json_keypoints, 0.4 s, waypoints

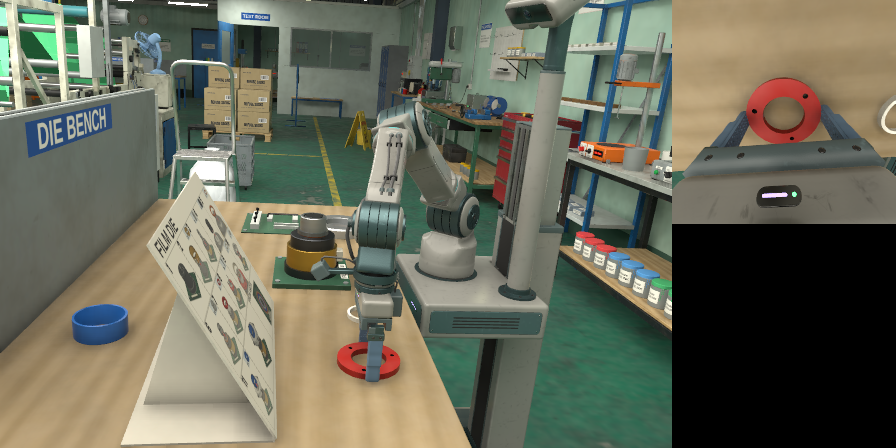R 350 551 14, 0 0 -100, -3 -100 0, 102. Base. Camera 499 1352 471, -10 -96 -28, -99 8 6
{"arm": {"points": [350.9, 550.9, 134.2, 352.2, 611.3, 14.0, 348.8, 489.7, 14.3]}, "base": [0.0, 0.0, 0.000]}

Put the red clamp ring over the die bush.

{"arm": {"points": [351.1, 546.9, 151.8, 352.0, 602.1, 31.6, 349.9, 490.8, 32.0]}}
